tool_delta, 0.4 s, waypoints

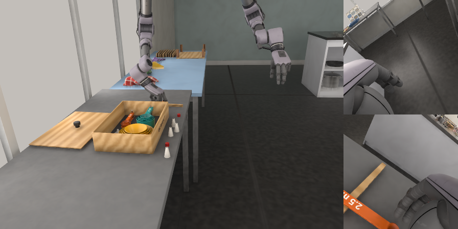R -98 537 1443, 0 100 0, 97 0 -23, 27, tips 16 29 123, 23 70 125, 5 71 124, -11 40 65, -27 38 58. L 508 362 1290, 0 100 0, -3 0 100, 96, tips 15 10 123, 26 -104 125, 5 -104 125, -11 -40 66, -27 -38 59. Base. Camera 573, -1 38 92, 100 4 0

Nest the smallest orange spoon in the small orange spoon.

R500501514500500500508t499493501i500502501m500501501r500500501l500500501 L500500500t500500500i500500500m500501500r500500500l500500500 B500500500
